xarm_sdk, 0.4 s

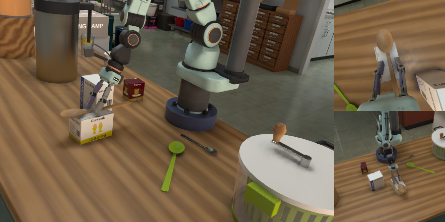R 331 -49 88, 50 4 -86, 8 -100 0, 28. Camera 736 658 464, -63 -66 -41, -76 64 14
arm.set_servo_cartesian([331.4, -48.5, 88.3, 180.0, -30.2, 4.5])
arm.set_gripper_position(261)

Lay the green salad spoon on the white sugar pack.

arm.set_servo_cartesian([332.3, -47.1, 103.2, 180.0, -30.2, 4.7])
arm.set_gripper_position(282)
